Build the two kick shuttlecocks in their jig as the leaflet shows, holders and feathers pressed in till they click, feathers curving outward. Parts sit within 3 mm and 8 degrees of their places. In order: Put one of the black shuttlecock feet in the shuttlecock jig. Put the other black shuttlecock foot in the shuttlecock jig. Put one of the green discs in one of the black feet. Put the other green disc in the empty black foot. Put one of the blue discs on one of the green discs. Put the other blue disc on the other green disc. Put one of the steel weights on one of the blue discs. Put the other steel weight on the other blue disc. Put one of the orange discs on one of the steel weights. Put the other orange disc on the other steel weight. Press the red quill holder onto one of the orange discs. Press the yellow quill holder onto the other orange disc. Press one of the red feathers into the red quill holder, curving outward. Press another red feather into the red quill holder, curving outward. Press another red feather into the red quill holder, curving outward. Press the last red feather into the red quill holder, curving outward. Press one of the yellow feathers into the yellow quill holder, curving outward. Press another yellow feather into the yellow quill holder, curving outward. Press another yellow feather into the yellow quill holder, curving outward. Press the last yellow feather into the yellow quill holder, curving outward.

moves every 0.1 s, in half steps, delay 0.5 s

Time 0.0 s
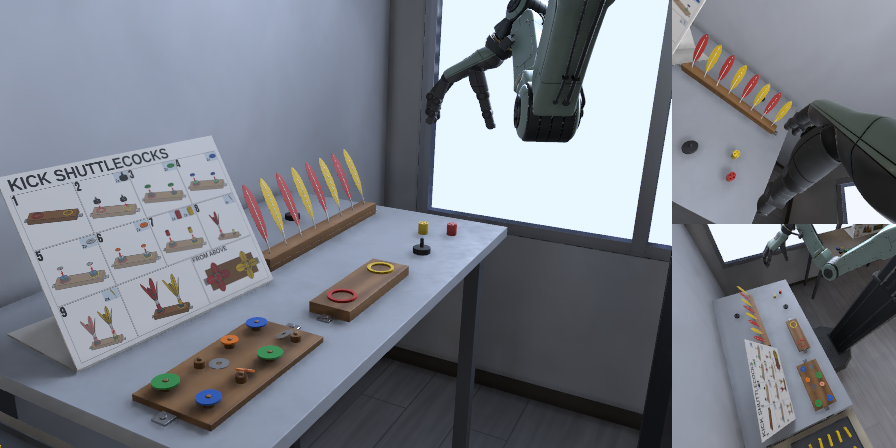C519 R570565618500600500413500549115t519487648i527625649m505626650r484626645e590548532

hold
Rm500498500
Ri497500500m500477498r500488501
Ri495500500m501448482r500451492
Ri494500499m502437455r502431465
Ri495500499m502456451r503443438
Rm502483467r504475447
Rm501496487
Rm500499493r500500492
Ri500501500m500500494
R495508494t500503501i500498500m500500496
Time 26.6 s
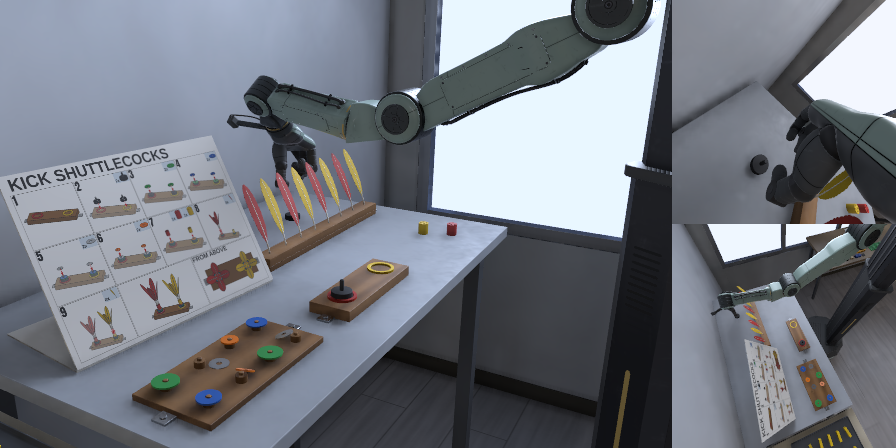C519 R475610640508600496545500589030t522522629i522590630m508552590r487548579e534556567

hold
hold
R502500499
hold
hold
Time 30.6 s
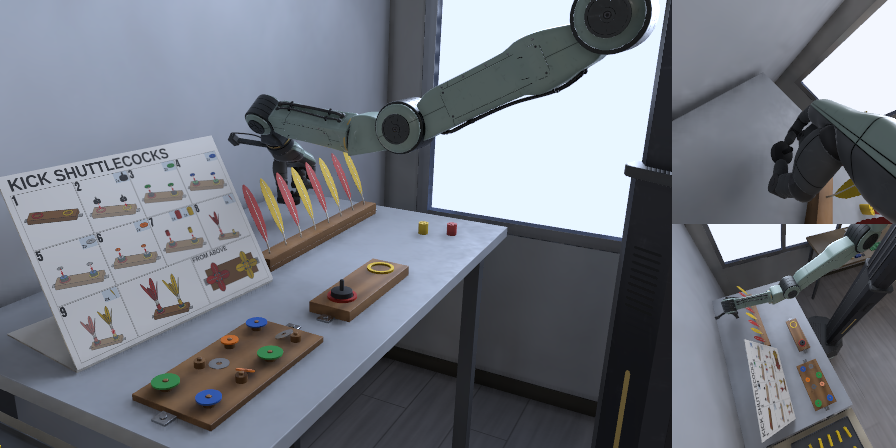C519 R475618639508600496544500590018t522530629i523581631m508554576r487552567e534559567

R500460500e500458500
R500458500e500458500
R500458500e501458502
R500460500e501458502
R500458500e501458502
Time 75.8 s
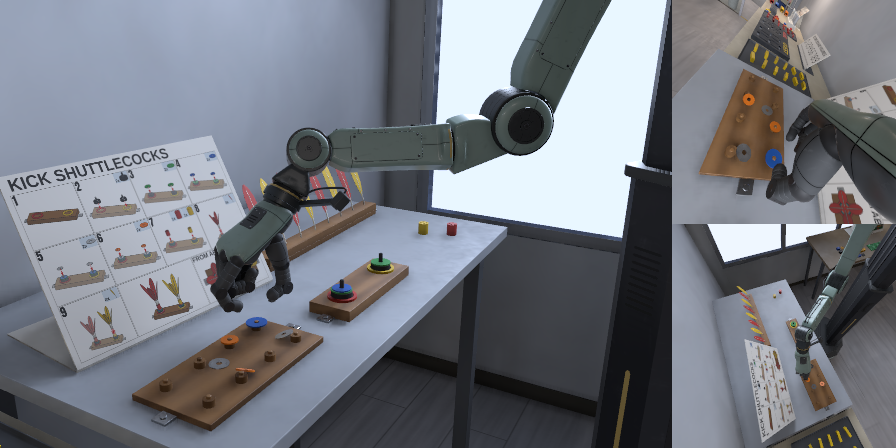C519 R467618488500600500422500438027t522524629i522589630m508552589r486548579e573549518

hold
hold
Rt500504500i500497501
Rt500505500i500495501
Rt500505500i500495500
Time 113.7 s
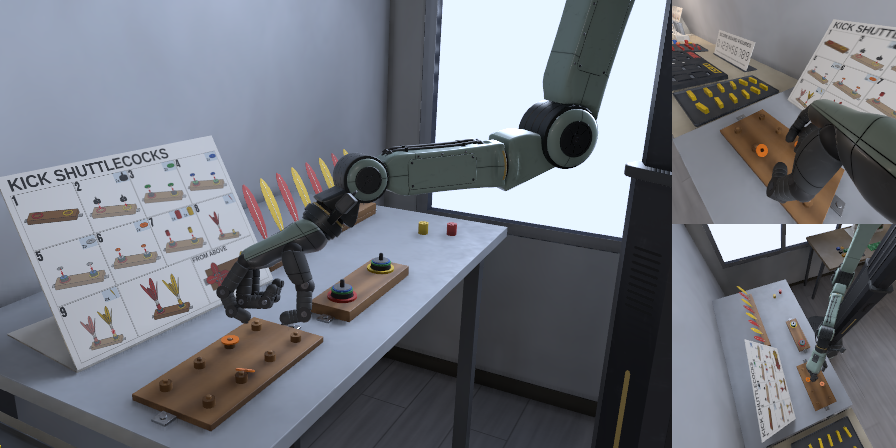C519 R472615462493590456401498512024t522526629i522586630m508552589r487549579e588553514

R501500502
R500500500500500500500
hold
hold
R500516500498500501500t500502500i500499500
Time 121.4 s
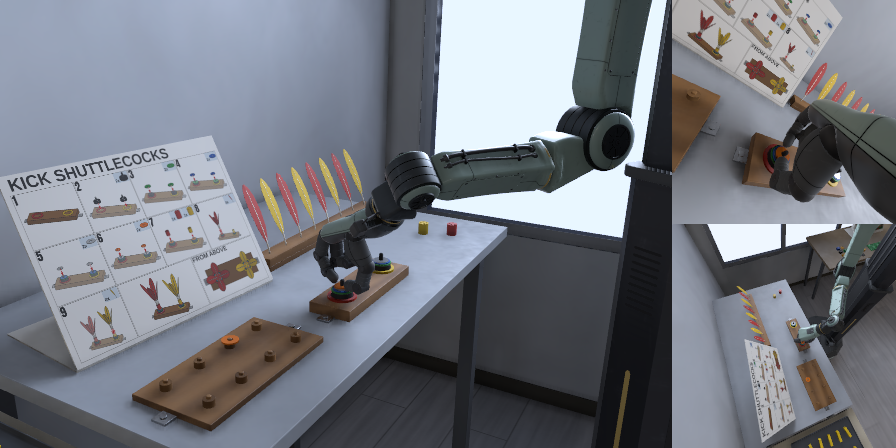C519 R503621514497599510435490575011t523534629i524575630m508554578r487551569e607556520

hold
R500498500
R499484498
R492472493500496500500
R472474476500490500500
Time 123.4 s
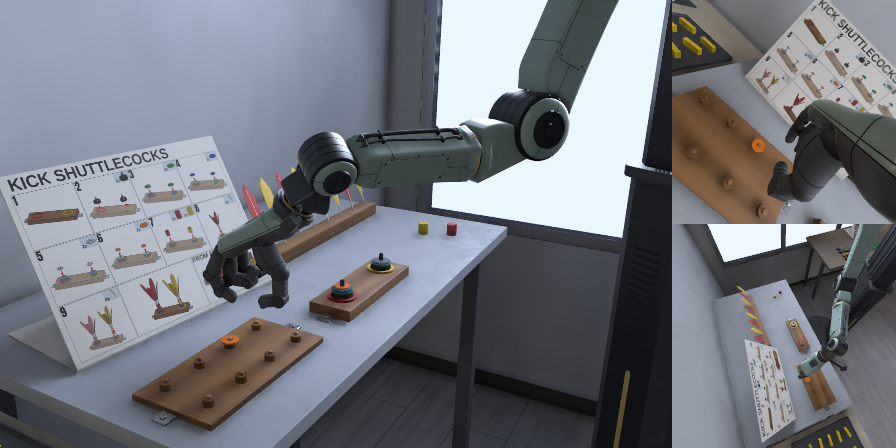C519 R464614479500600502407500536022t522527629i522585631m508553589r487549579e575548506

R501500502
hold
hold
R502518499
R503534498
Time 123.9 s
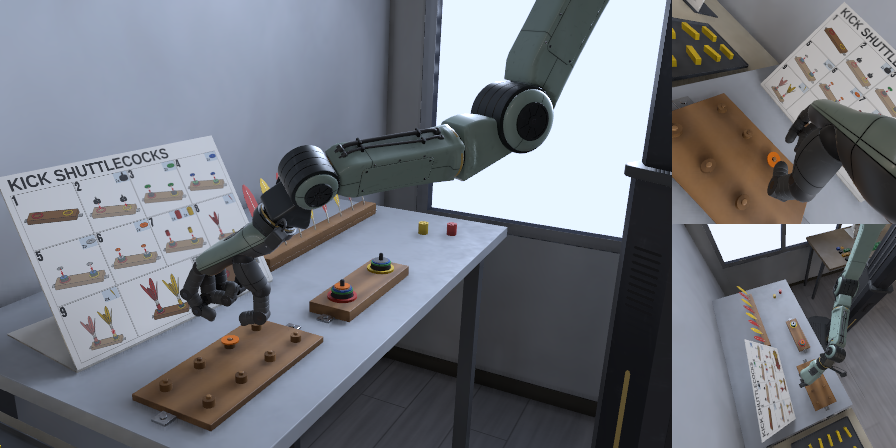C519 R459618473500600500404500530022t522527629i522585631m508553589r487549579e567545502

R503538498
R502532499
R500518500
R500504500
hold
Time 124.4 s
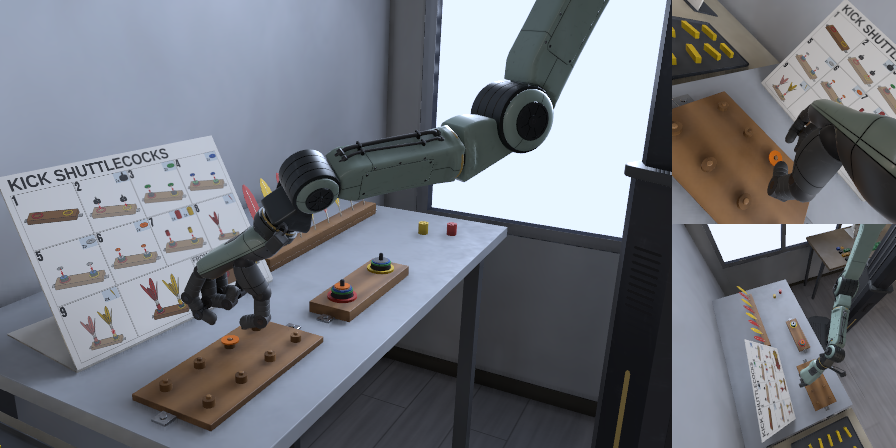C519 R460621473500600500405500530022t522527629i522585631m508553589r487549579e567545502

hold
Rt500504500i500496500
Rt500505500i500495500
Ri500495500
Ri500495500
Rt500502500i500495500
Rt500502500i501495500
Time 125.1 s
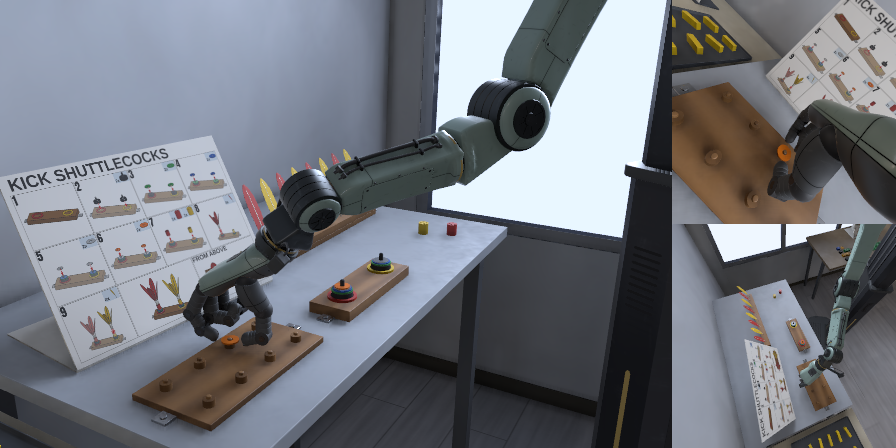C519 R460626473500600500405500530022t522527629i522585631m508553589r487549579e565544501

Rt500503500i500499500
Rt500503500
Rt500504500
Rt500499500
Rt500500499i500497499m500500499r500500499
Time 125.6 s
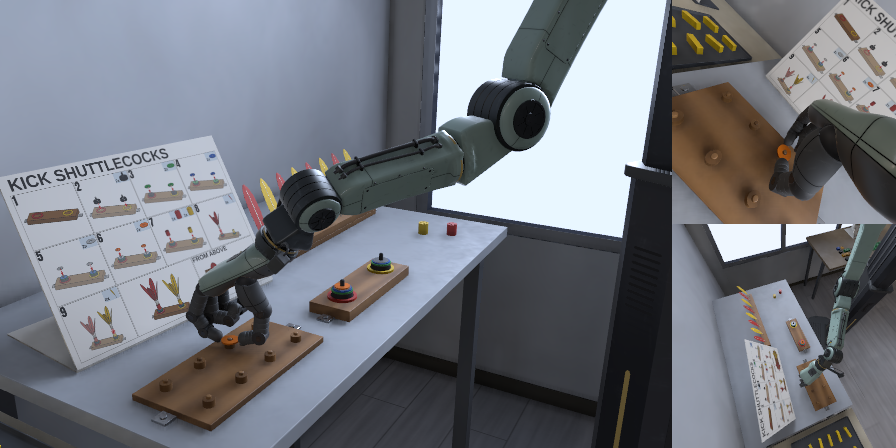C519 R460626473500600500405500530013t522533629i523577631m508553589r487549579e565544501

Rt501502498i501495498m500500496r500500496
R501492502
R502474503m500500496r500500496
R512464513500494500500t500503499m500500496r500500497
R531464535500484500500m500500496r500500497
R545470554500476500500m500500496r500501497
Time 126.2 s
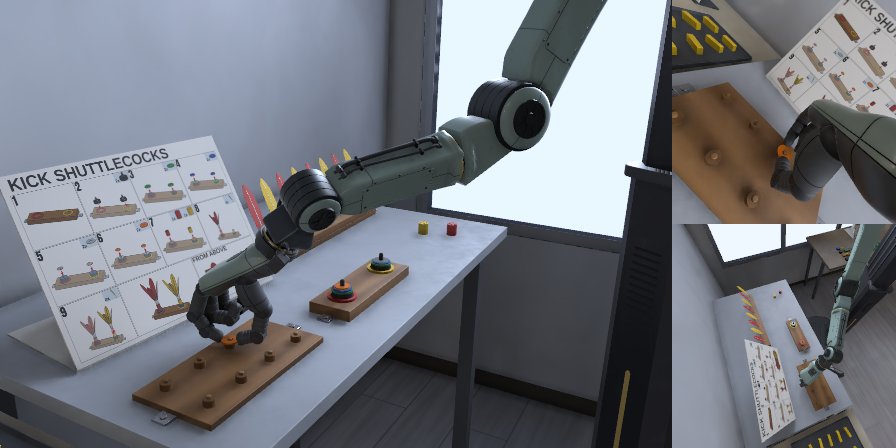C519 R460626473500600500405500530009t522536628i523576631m508553588r487549579e565544501

R557480570500472500500i500496499m500500496r500501497
R564488577500468500500
R567490577500466500500m500501499r500501498
R566488578500466500500
R566490578499466498500
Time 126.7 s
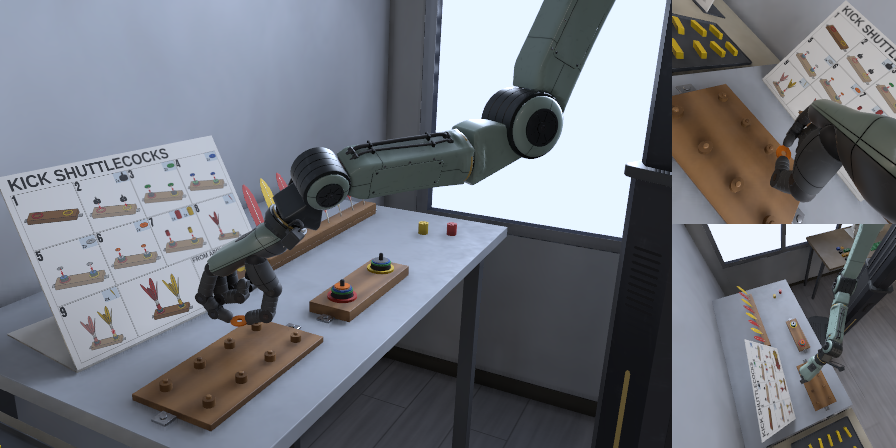C519 R466618480500600500402500519008t522536628i524575630m508553581r487549572e576549508

R566490578499466498500
R567490580500466500500
R567490580502466499500
R566490578502466499500
R566490578500466497500
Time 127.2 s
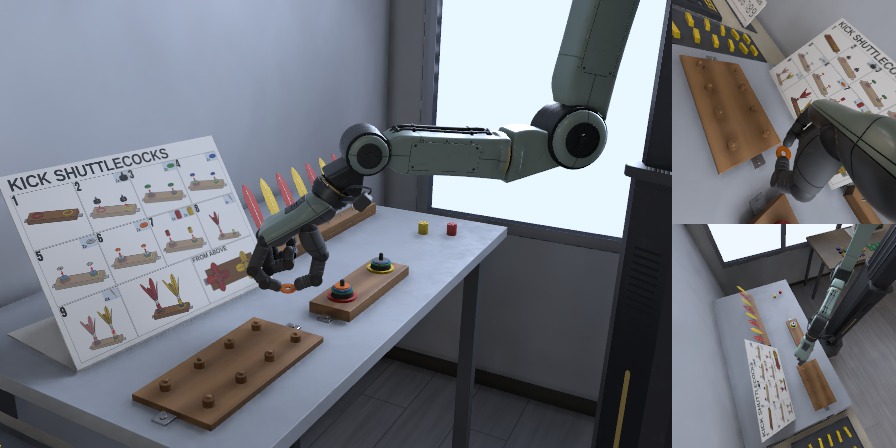C519 R482615499500600500400500491009t522536629i524575631m508554578r487550569e595555518

R566490578500466497500
R564490580500466497500
R564490580500466497500
R558492572500468497500
R547498557500474497500
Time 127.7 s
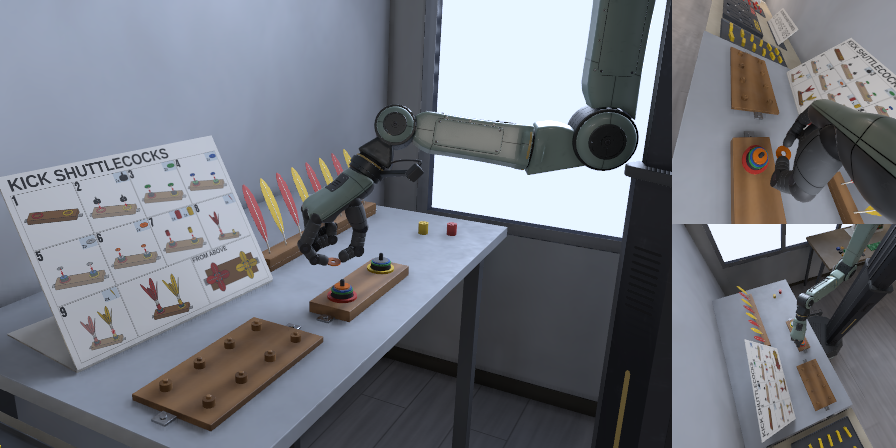C519 R500612521499600500409499459009t522536629i524575631m508554578r487550569e610556520

R534506542502482496500
R518516524
R508520511500496497500
R504510505502498499500
hold
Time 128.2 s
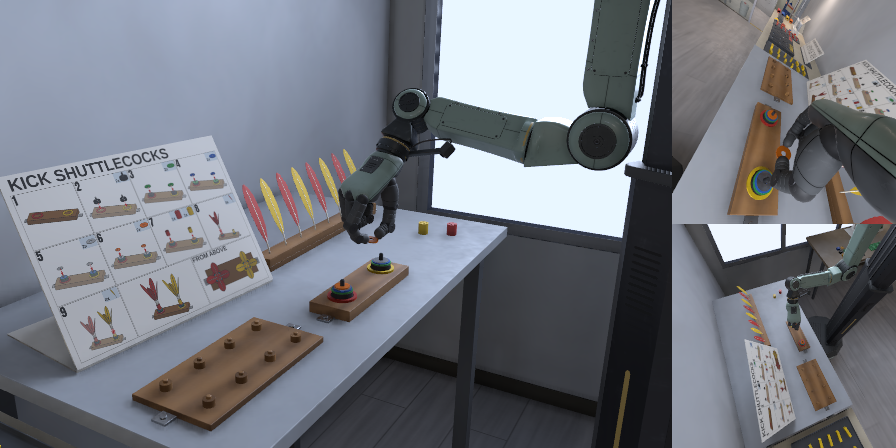C519 R518609542499600499427498432009t522536629i524575631m508554578r487550569e610556520

R500500500
hold
hold
R500504500496500495500
R498508501493500490500
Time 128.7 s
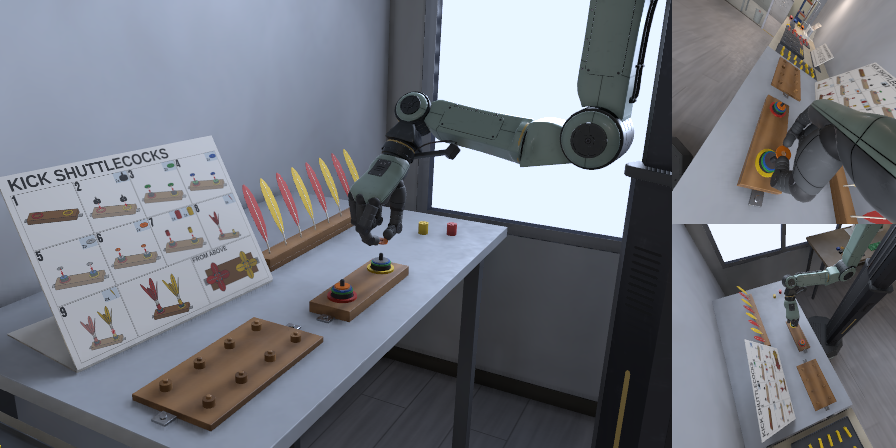C519 R521612545500600500430500428009t522536629i524575631m508554578r487550569e608556521

R498512501489500488500
R498514501489500488500
R498518501493500490500
R500518500495500494500
R500516500
R500514500
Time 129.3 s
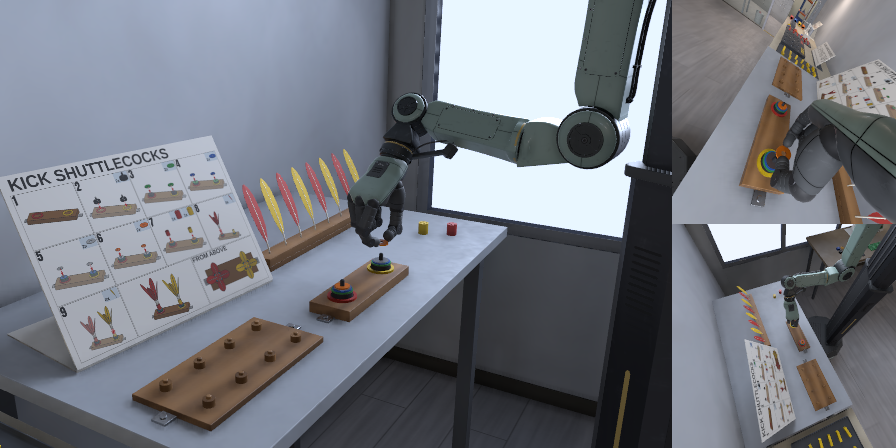C519 R521613545504600498430501428009t522536629i524575631m508554578r487550569e606556522

R500518500
R500520500
R500512500
hold
hold
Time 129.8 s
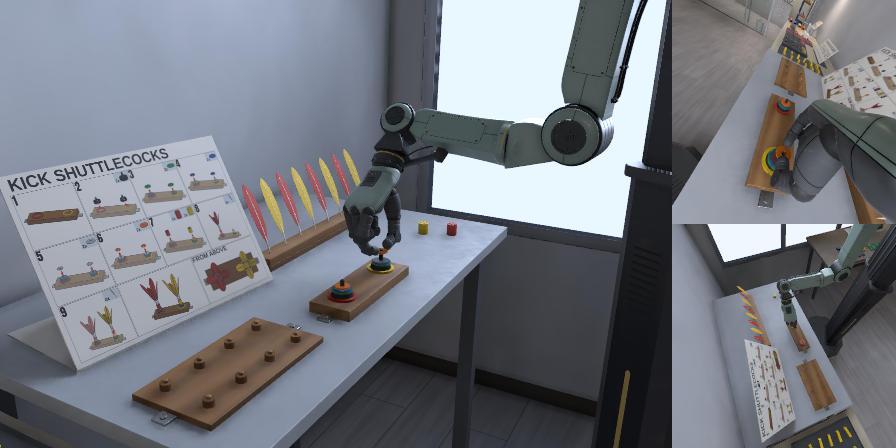C519 R521618545511599491430501428009t522536629i524575631m508554578r487550569e602555526

Ri500497499
Rt500501500i500499500
Rt500499500i500501500
hold
Rt500499500i500501500
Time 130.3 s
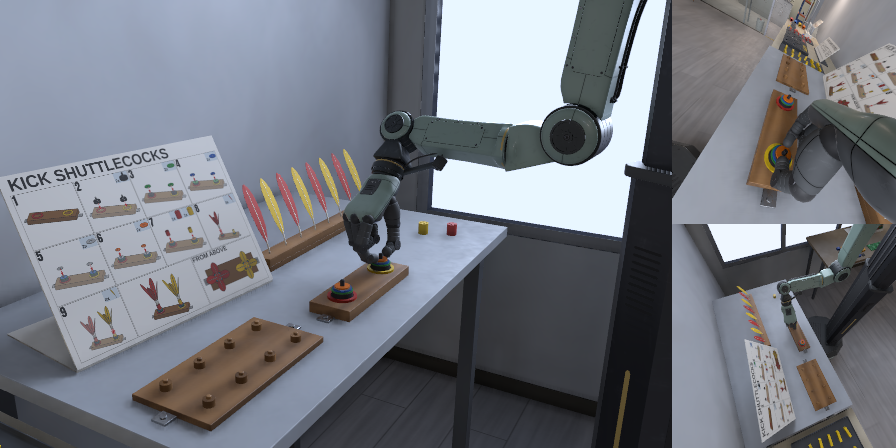C519 R521621545511599491430501428009t522536629i524575631m508554578r487550569e602555526

Rt500498500i499504500m500499502r500499502
Rt500494501i499507500m500499506r500498506
Rt500492500i499508500m500500507r500499507
Rt500495500m500500507r500499507
Rm500500505
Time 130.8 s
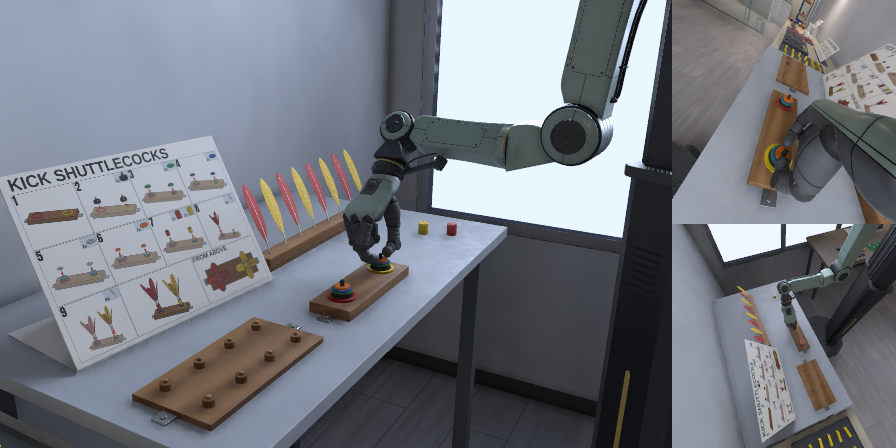C519 R521621545511599491430501428010t522535629i524575631m508554578r487550569e602555526

hold
Rm500500502r500500501
R500498500
R500488500r500500501
R500480500
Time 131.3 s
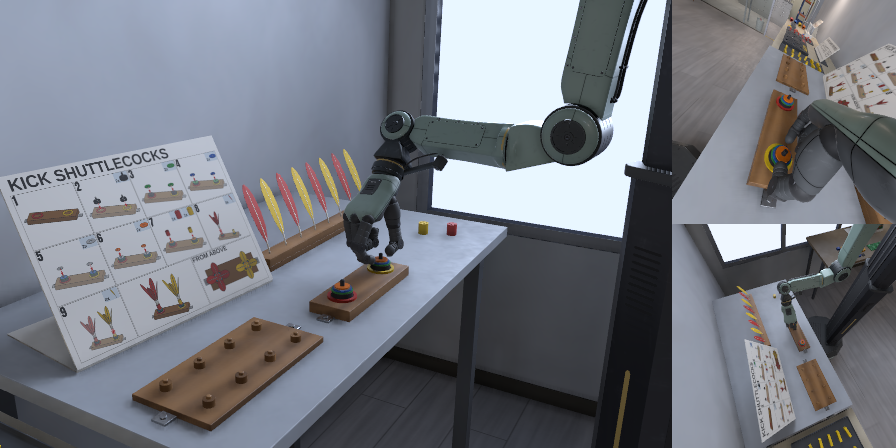C519 R521621545511599491430501428022t522527629i522584631m508553587r487548578e602555526

R500476500
R500478500
R500488500
R500496500
hold
hold
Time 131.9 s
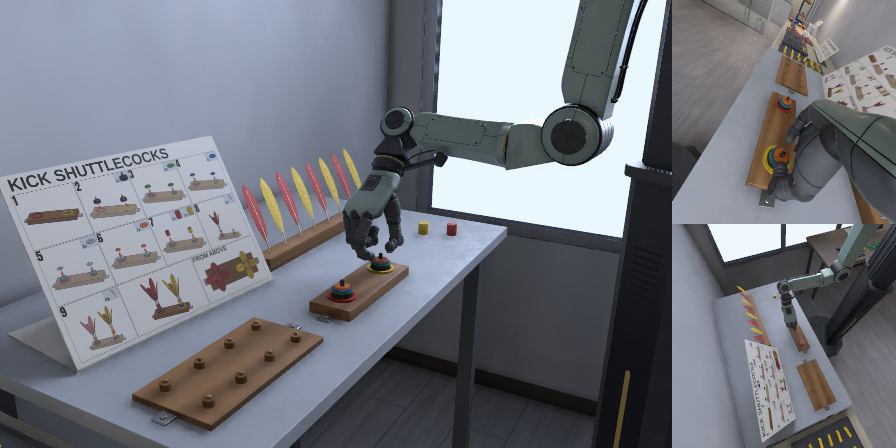C519 R521619545511599491430501428022t522527629i522585631m508553590r487548580e602555526

Rt500500501i500502502m500500501
Rt501494509i500510511m499501513
Rt501480518i501525518m498512537
Rt501468517i506533514m499546554
Rt498469508i507523506m501562543
Rt497482501i506509501m502550518
Rt497493498i503504499m501528501
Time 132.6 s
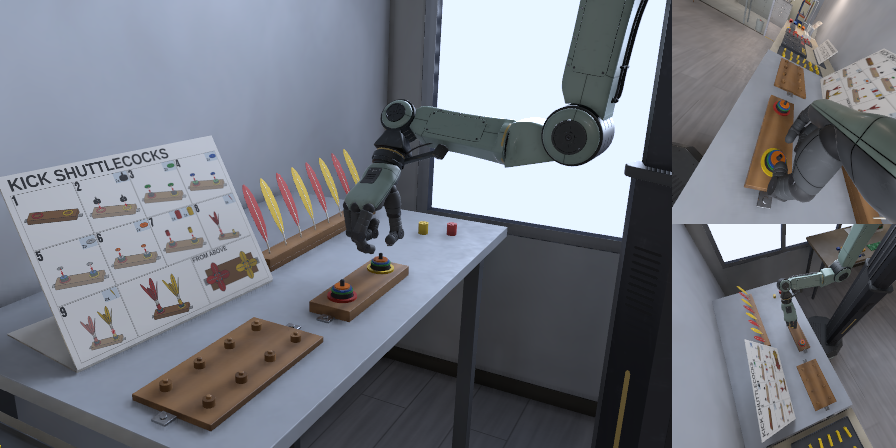C519 R521616545511599491430501428023t522527630i522586633m508553591r487548580e602555526

Rt498497499m501514499
Ri501503499m500508500
hold
Rt500506501i500497501m500499500
R505488506500502500500t500509501i500493501m500494500
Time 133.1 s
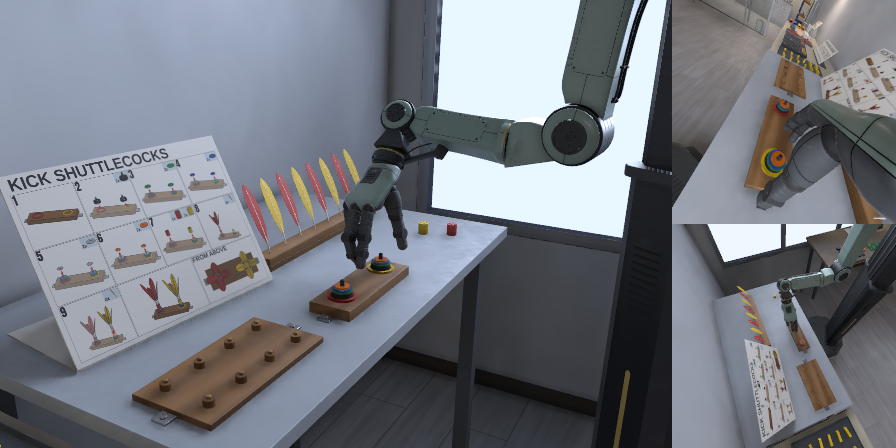C519 R521616545511599491430501428108t521490648i529622650m508612651r487548580e602555526

R511474514500504500500t500511501i500490501m500491500
R526478535501508502500t500510500i500490500m500490500
R545492561504512502500t500510500i500490500m500490500
R557498577504514502500t500510500i500490500m500490500
R562500584504516502500t500511500i500490500m500489500
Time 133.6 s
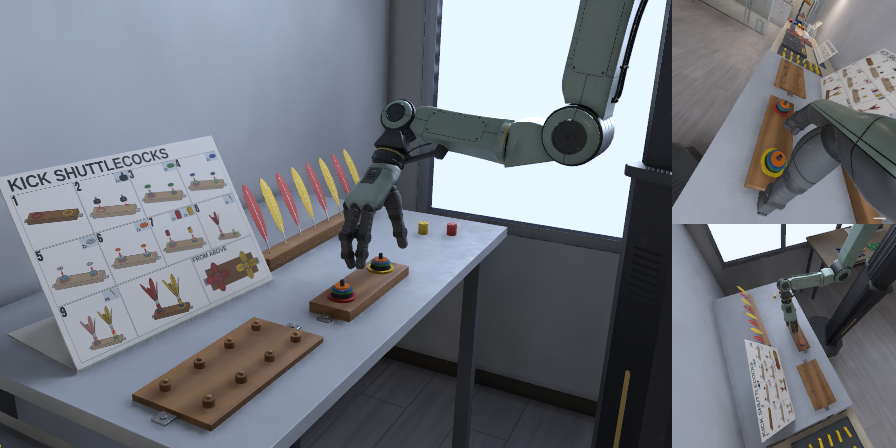C519 R521616545511599491430501428115t519489648i531624649m508625650r487548580e602555526

R564500587506516501500t500511500i500490500m500489500
R563500588506516501500t500511500i500490500m500489500
R562500586506518501500t500510500i500490500m500490500
R562500586506518501500t500509500i500490500m500490500
R563500585506516501500t500509500i500490500m500490500
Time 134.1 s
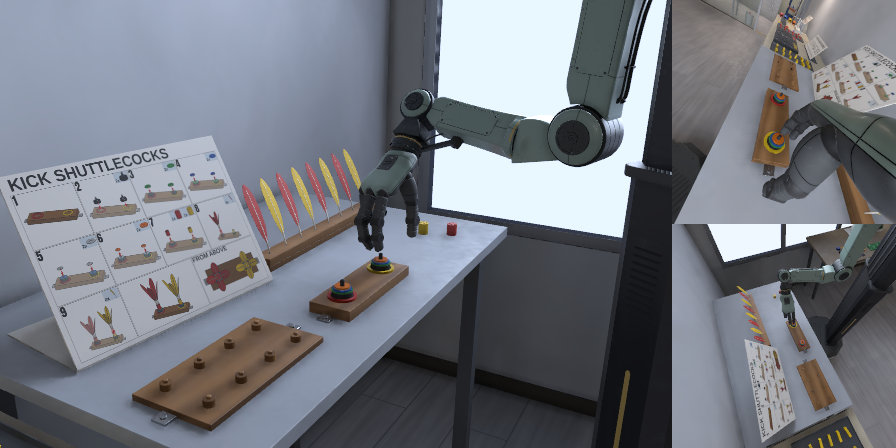C519 R530612558508599492424501435083t520506649i530607650m508610650r487548580e605555525

R564498587506516501500t500507500m500495500
R564498587506518501500t500502500i500495500m500495500
R562500586506518501500t500499500m500499500
R556504578506514501500t500503499i500497499m500497499r500500498
R549508566506512501500t500502500i500500499m500498500r500501500
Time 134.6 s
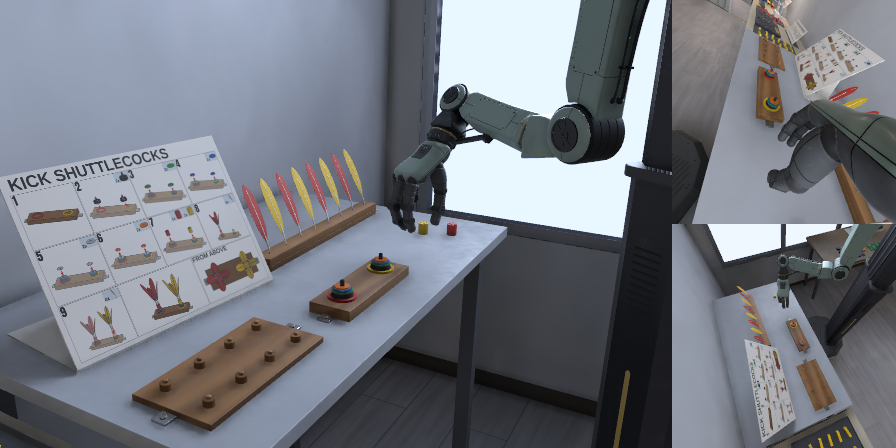C519 R549611584503600494413500450047t519524649i530589650m508591650r487548580e606555529

R532518543504510499500t500502500i500499500m500499500
R515526521t500504499i500498499m500498499r500500498
R505520506t500500501i500501500m500499500r500499500
R500508503t500499500
Rr500500502
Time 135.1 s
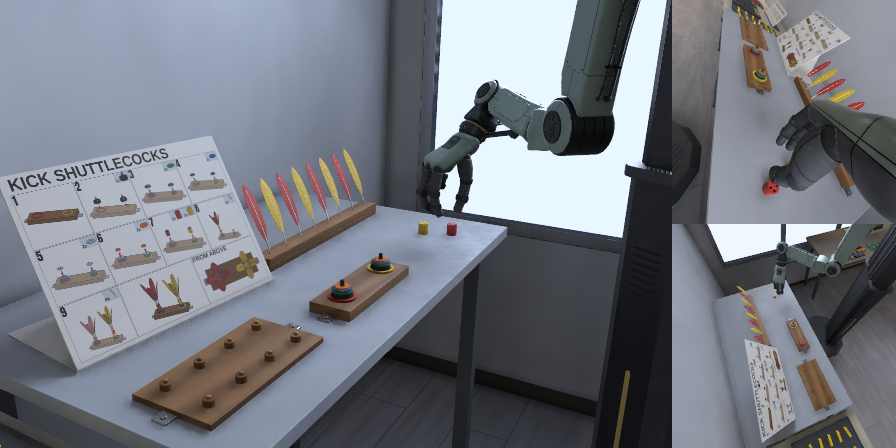C519 R565612606500600498407499464034t520529648i530581650m508584649r487548579e606554540

hold
hold
R500518500
R498534501503500500500
R498538501
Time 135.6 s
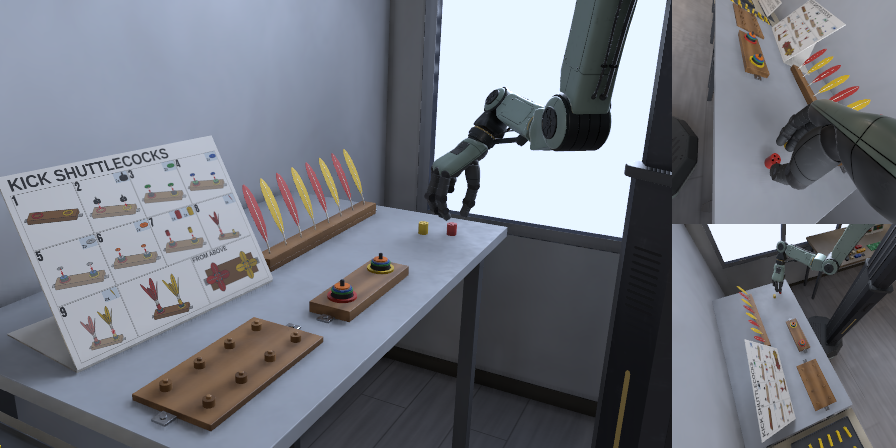C519 R569616611500600499406500467033t519530649i530582650m508583650r487548579e606553542

R499534498
R500520500
hold
hold
hold
